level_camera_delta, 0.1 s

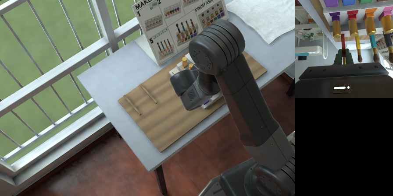R 166 1119 691, 63 60 49, -61 0 79, 11. Base. Camera 1251, -9 88 47, 99 10 0

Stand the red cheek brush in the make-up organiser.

R500506500500500500489 B500500500
